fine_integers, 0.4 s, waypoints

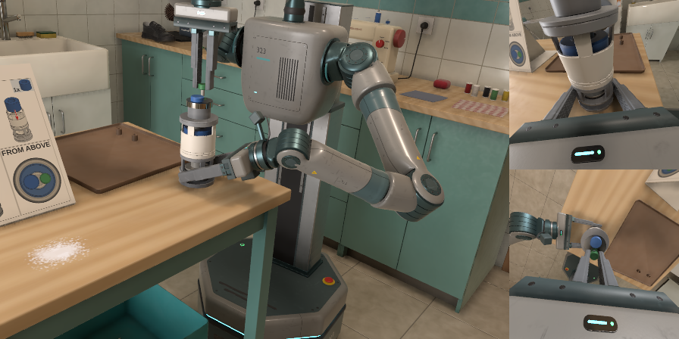R 556 57 235, 0 0 -100, 23 -97 0, 19. L 572 53 26, 17 -90 -41, -98 -18 0, 83. Base. Camera 1387 708 473, -79 -47 -38, -54 84 8
55584,5685,23525,31176,3711,-45,1933,57189,5308,2629,16714,-13920,10842,8328,0,0,0

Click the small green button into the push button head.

55626,5661,23078,31189,3711,-39,0,57197,5312,2631,16719,-13913,10841,7335,0,-3,2
